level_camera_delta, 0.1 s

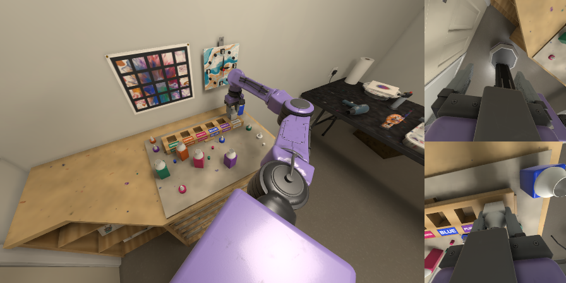R 118 517 679, 0 100 0, 88 0 47, 43. L -368 252 -46, 0 100 0, 62 0 79, 94. Base. Head -52 48. Camera 1481, 0 75 66, 100 0 0

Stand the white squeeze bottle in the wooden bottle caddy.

R500500500500500500497 L500500500
